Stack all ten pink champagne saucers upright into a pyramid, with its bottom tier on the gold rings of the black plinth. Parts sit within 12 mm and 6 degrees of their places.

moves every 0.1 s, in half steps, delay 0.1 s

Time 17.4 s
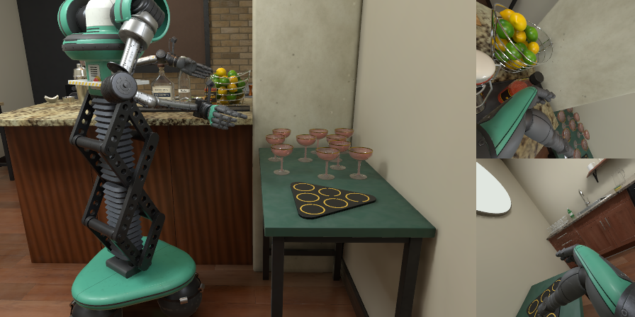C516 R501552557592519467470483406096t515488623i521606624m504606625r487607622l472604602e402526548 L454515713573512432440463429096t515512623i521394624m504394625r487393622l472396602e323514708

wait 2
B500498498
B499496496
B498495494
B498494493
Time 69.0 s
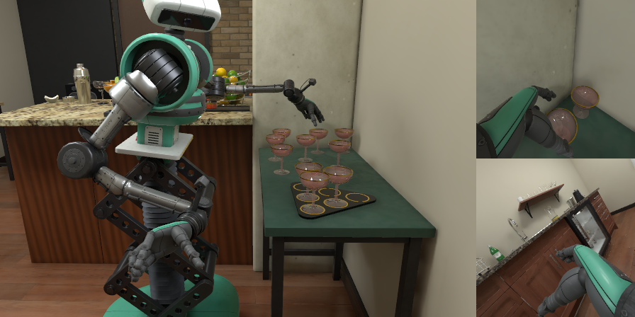C516 R467595398529519406407483468096t515488623i521606624m504606625r487607622l472604602e401564469 L592578662546586478456500410096t515512623i523395624m506393625r490459566l478461560e473537656

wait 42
L500510500
L498522499
L500530497
L501534498499500502500
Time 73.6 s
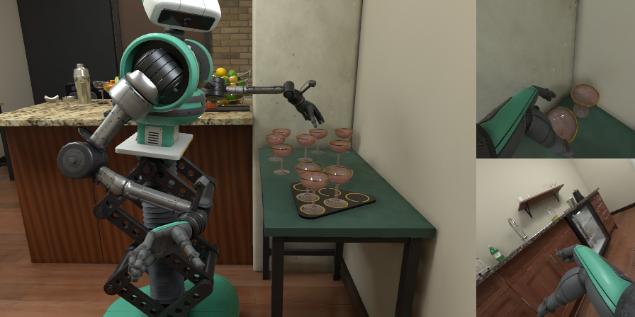C516 R467595398529519406407483468096t515488623i521606624m504606625r487607622l472604602e401564469 L592580661546586478456500410096t515512623i523395624m506393625r490459566l478461560e473538655

L500532500
L500528500t500493501i500507501m500503500
L500520500t500487501i500512501m500509500
L500512500t500486501i500514501m500512500
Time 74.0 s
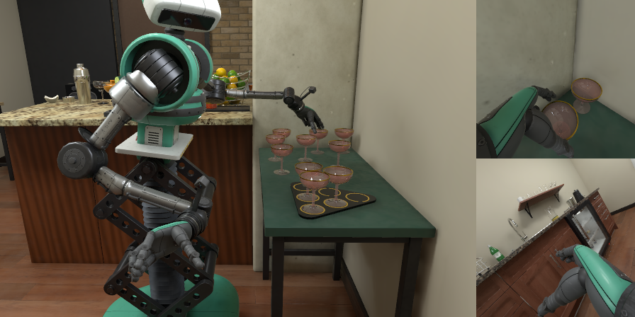C516 R467595398529519406407483468096t515488623i521606624m504606625r487607622l472604602e401564469 L592587661545586477456499410096t515510623i523397625m506394625r490459566l478461560e474541654

L500506500t499494500i500502500m500512500
Lt500496501i500503501m500499500
L498502499t500490501i500507501m500500501r500500498l501499498
Lt500483501i499510501m500504500r500500497
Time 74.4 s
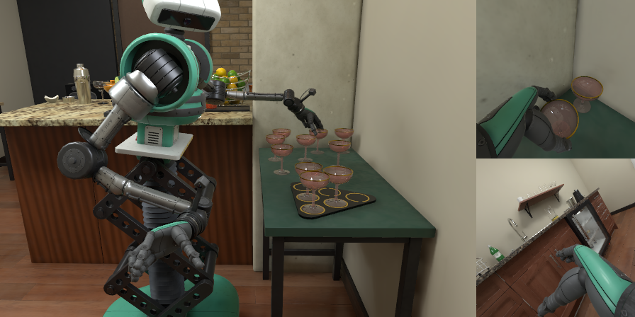C516 R467595398529519406407483468096t515488623i521606624m504606625r487607622l472604602e401564469 L592588661545586477456500410084t516502624i524403625m506402625r490459566l478461560e474542654

Lt499483501i499511501m500507500l501499497
Lt499482501i499513501m500508500r500500497
Lr500500497l501500498
Lt500482501r500500497l500500498
Lr500500497l500500498
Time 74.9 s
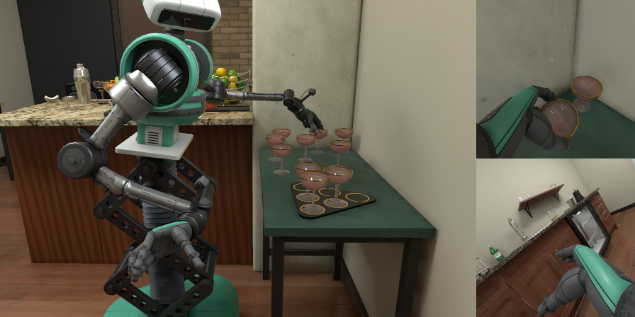C516 R467595398529519406407483468096t515488623i521606624m504606625r487607622l472604602e401564469 L592588661545586477456499410082t516501624i524404625m506404626r490459562l479460556e474542654

L500498500
L500492500i498512501m500506500r500499497l500499498
L500480500
L501464498
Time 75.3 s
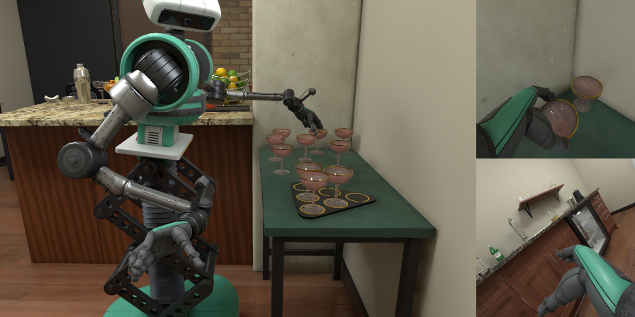C516 R467595398529519406407483468096t515488623i521606624m504606625r487607622l472604602e401564469 L592588661545586477456499410082t515501624i524404625m506404626r490459558l478459553e474541654

L501448496t502482501r500499498l500499498
L499432492501502498500
L498416483500506500500
L496408473500510500500e499464514
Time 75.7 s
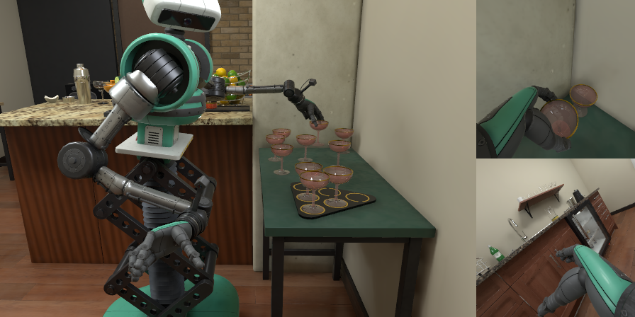C516 R467595398529519406407483468096t515488623i521606624m504606625r487607622l472604602e401564469 L592576660545586477455500411082t515501624i524404625m506404626r490458556l478458551e473538655

L494410457500514500500e500462513
L494416441500520500500e499476507
L494430425500526500500e502484504
L494448412500532500500
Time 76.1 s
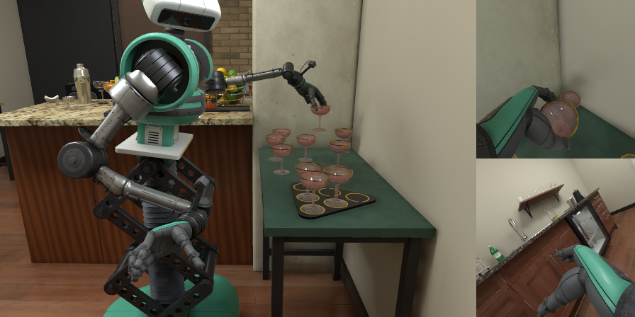C516 R467595398529519406407483468096t515488623i521606624m504606625r487607622l472604602e401564469 L590557649542586472444500417082t515501624i524404625m506404626r490458556l478458551e473531658

L493464404500534500500
L494478400497536500500
L494494397497538500500
L492502396500538500500
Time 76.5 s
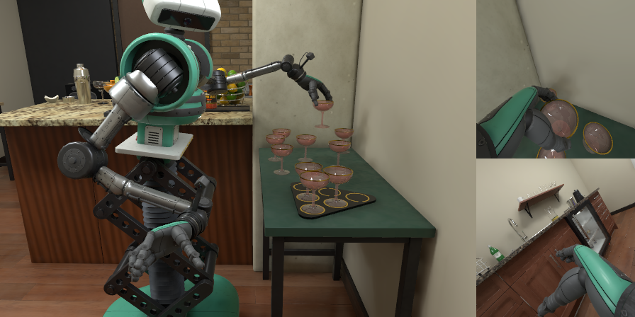C516 R467595398529519406407483468096t515488623i521606624m504606625r487607622l472604602e401564469 L588551627533586462425499434082t515501624i524404625m506404626r490458556l478458551e475531657

L492508396500536500500
L494510397500536500500
L494510397500536500500
L492512396500536500500
